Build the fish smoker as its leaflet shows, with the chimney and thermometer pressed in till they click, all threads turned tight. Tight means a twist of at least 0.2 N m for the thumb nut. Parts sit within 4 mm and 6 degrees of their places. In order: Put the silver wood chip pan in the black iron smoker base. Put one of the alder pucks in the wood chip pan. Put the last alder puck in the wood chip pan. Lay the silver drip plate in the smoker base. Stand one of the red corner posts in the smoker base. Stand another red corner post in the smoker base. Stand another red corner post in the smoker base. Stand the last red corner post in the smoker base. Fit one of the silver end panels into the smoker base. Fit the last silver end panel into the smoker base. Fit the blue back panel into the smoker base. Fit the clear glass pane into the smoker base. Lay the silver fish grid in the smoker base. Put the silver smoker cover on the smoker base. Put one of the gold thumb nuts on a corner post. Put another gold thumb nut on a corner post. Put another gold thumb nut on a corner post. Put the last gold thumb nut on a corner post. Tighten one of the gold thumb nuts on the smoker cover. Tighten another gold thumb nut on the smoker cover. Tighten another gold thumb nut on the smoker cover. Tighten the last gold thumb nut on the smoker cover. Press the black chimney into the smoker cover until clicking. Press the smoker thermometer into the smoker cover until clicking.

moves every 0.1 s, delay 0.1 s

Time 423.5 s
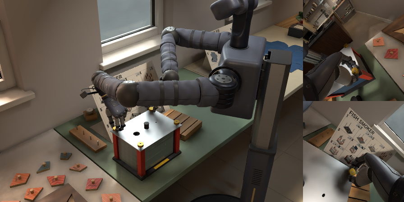C532 R498719587499600499437500577017t515531624i524563625m506563625r490543556l478542551e523652646 L459719549500600500434500576018t516470624i524437625m506438625r490458556l478458551e480650504

L500500501500509501500
hold
hold
R500499500500494499500t502508498i499496499m500497499 L500500501500493501500t499493498i499505499m500503499
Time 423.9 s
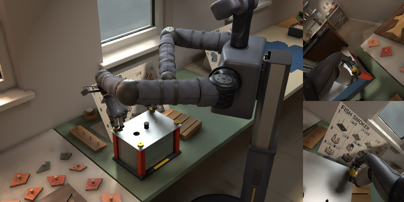C532 R498719587499600500446500584017t515531624i524563625m506563625r490543556l478542551e522651642 L459719549500600500444500583018t516470624i524436626m506438625r490457555l478458551e480649505

R500499500500486499500t500501500i500499500m500499500 L500500500500486501500t500499500i500501500m500501500
R500499500500478500500t500499500i500501500m500501500 L500500500500477500500t500501500i500499500m500499500
R500500500500469500500t500498500i500503500m500503500 L500500500500469500500t500502500i500497500m500498500e500504495
R500500500500460499500t500497500i500504500m500504500e512484527 L500500499500460501500t500503500i500496500m500496500
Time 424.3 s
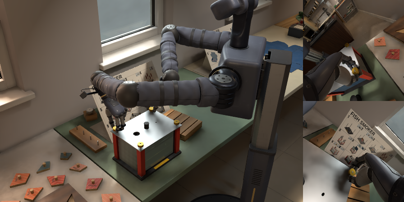C532 R498719587499600499427500568020t515529624i524564625m506564625r490543556l478542551e523649646 L459719549500600500424500565021t515471624i524435626m506436626r490457555l478458551e480651505

R501500501500453499500t500495500i500505500m500505500r500499501l500499501 L500500499500453501500t501506500i500494500m500493500r500501502l500501501
R501500501500449500500t500495500r500499502l501497503 L500500499500448500500t500505500i500496500
R501500501500447500500r500498506l501497504e527489542 L500500499500447500500t500503500m500497500r500501505l501502505e507505465
R501499502500446500500i500501500r500499504l501499505 L500500499500447500500r500501504l501501504
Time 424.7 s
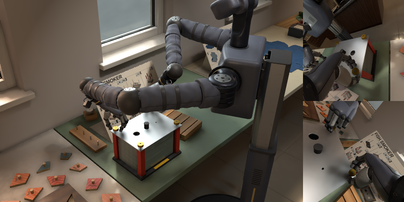C532 R498719587500600500400500503031t515524624i524569625m506570625r490542557l478540553e530643660 L459719549500600500400500500032t515477624i524429626m506430626r490458557l478459552e481653497

R501500501500447500500r500497504l500500504e525483528 L500500499500447500500r500501507l501502504e514499456
R501500501500454500500r500499505l500500502 L500500498500453500500l501501503
R500500500499460499500l500500502 L500500498501460500500r500501504
R500500500499465499500r500501503e501458481 L501500499501466501500l500500502e516497470
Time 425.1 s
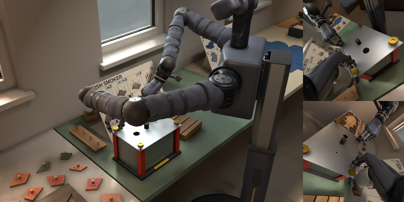C532 R499719587500600501424501435032t515523624i524570625m506570625r490540564l478539557e539636671 L459719549500600499426500433033t515477624i524429626m506430626r490460564l479462557e486653480

R498499500499475500500l500500502 L501499500501474501500
R497498501499483501500r500500501e499487491 L500499499501481500500l500500501
R498500501500484500500l501500501 L500500499500483500500l500499501
R499500501500479500500e502552528 L500500502500479500500r500500501
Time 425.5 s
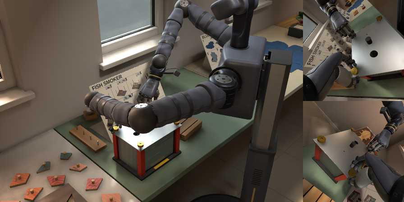C532 R498719587500600500452500412032t515523624i524570625m506570625r490540566l478539559e540623665 L459719548501600500456500410033t515477624i524429626m506430626r490460565l479462559e492652470

R500500501500472500500e503570530 L500500502500473500500
R501500502500469500500e501564517 L501500500500470501500
R500500501500467500500 L501500499500468501500e513487485
R500500499500467500500 L501500498500467500500
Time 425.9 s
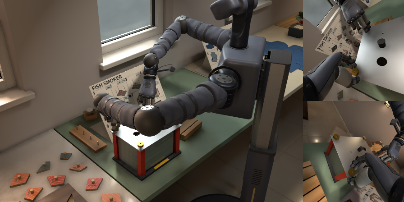C532 R498719588500600500491500400032t515523624i524570625m506570625r490540566l479539559e540647675 L459719549500600499495499400033t515477624i524429626m506430626r490460566l478461559e497650463

R500500498500467500500 L500499499500467500500
R500501500500467500500 L501500500500468500500
R499501501500468500500e484507478 L501500501500469500500e504500496
R499500500500469500500 L501500501500469500500e503512495
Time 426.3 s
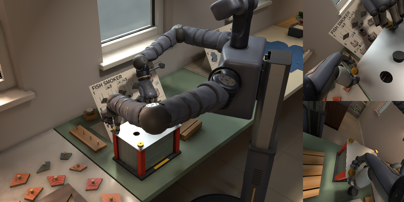C532 R498719587500600500540500408032t515523624i524570625m506570625r490540566l479539559e535657669 L459719549500600500543500409033t515477624i524429626m506430626r490460566l478461559e501645459

R500500499501466500500 L500500500500466500500e500520498
R500500499501464500500 L499500499500463500500e496523502
R500500499500463500500 L499499500500462501500
R500500500500463500500 L499499501500462501500
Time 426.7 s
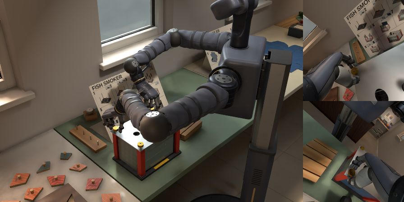C532 R498719587500600500580500440032t515523624i524570625m506570625r490540566l479539559e528659658 L459719549501600500582499443033t515477624i524429626m506430626r490460566l478461559e501652458

R500501501501467500500e489494473 L499499501500467501500
R500500501501475500500 L500500501500474500500e486501518
R500499500501484500500 L501500501500484500500
L500499500499493500500
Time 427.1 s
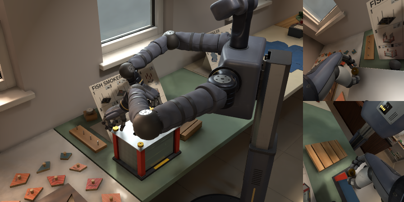C532 R498718587501600500598499480032t515523624i524570625m506570625r490540566l479539559e523657646 L459718549500600501599500483033t515477624i524429626m506430626r490460566l478461559e496655464

hold
R500500500 L500500501
hold
Rt500505500i500496500m500495500 Lt500495500i500507500m500506500
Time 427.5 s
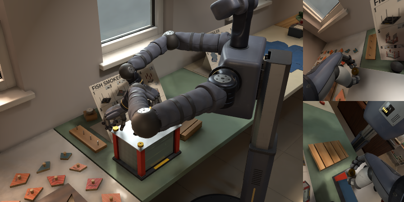C532 R498719587500600501599500483032t515523624i524570625m506570625r490540566l479539559e522657645 L459719549500600500599500487033t515477624i524429626m506430626r490460566l478461559e494654466

R500500500 L501500500500501500500
R500500500500501500500i500496500m501495500 L501500500500502500500t500495500i500507500m500506500
R500500501500502500500t500504500i500496500m501495500 L501500500500502500500t500495500i500507500m500506500
R500499501500505500500i500496500m500495500 L501500500500505500500t500496500i500502499m500506499
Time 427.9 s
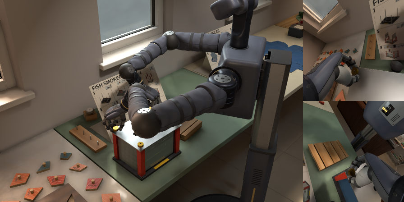C532 R498719587500600501598500482023t515528624i524566625m506565625r490540566l479539559e522657645 L459719549500600500599500485022t515472624i524435626m506435626r490460566l478461559e495654466

R500499500500510501500t500504500i500495500m500499500 L501500500500510500500t499500500i500504499m500502499
R500500500500518501500t500501500i499499500m500498499e505499514 L501501500500517500500t500495498i499506498m500503498r500500499
R500500501500526500500t501507498i499497499m500495498r500500498l500500499 L501500500500526500500t501489497i498509498m500505498r500500497l501500498
R500500501499532500500t502511497i498495498m499492497r500500497l500500497e512500528 L502500500500533499500t501485496i498510497m500507497
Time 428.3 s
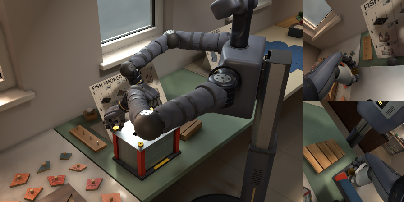C532 R498719587500600501593500462020t515529625i524565626m507564626r490540566l479539559e524657649 L459719549500600500594500466019t515471624i524437626m506437625r490460566l478461559e497654463

R501500501499536500500t502512497i499493498 L502500500500536499500t501487496r500500497l501500497
R501500501500538500500t502512496r500500497l501500497e516498531 L501500500501538499500r500500497e510492491
R501500501500536500500r500500497 L501500500501537500500l500500498
R501500501499534500500r500500497l501501498e516493526 L501500500501535500500r500500497l500500498
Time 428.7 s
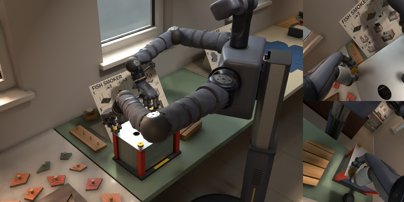C532 R498719587501600501560500420018t515531624i524564625m506563625r490540562l479539556e529657661 L459719549501600499563499422017t515470624i524438626m506438625r491460562l479461556e502652457

R501499501499534501500r500500497l500500498 L501500500500534500500r500500497l500500498
R501499500500535501500 L501500500500534500500
R501500500500535500500r500501497l500500498e515482518 L501500500501535500500r500499497l500499498e492515508
R501500500500534500500 L501499500501535500500
